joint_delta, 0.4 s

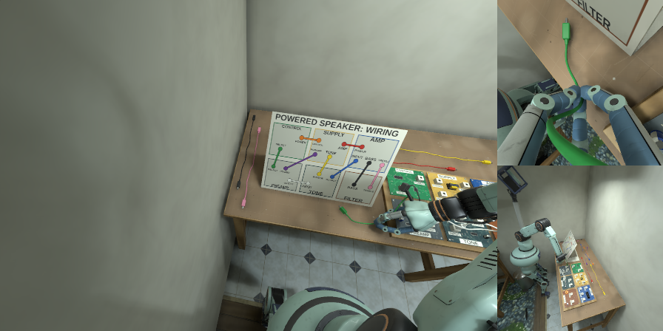R joints 40 51 104 33 57 15, 341 -169 47, -8 61 -79, 10 -78 -61, 0, tips 0 -6 148, 5 4 148, -7 4 149. Torso joints 316. Base. Camera 37 224 754, 53 11 -84, 20 -98 0

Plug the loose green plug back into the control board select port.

R526490540528475488503t500513493i484490489m516491490 B500500500
